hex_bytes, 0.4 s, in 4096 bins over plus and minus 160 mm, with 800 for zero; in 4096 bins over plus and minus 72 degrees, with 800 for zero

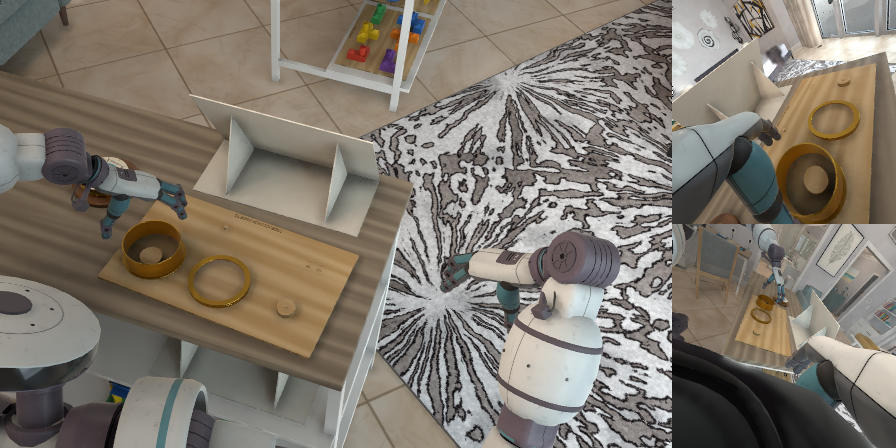R 325 1060 724, -1 100 0, -74 -1 67, 119, tips 21 -14 152, 30 130 154, 6 130 154. L -342 1185 994, 0 100 0, -90 0 -43, 119, tips 21 23 146, 30 -138 148, 6 -139 149. Base. Camera 2143, 4 76 65, 100 -6 0

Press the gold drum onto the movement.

8008008008008008000008008008008008008008008008008DF7DA8667FF7FC7E00007FF81C7F48007E87F78007F77F3800800800
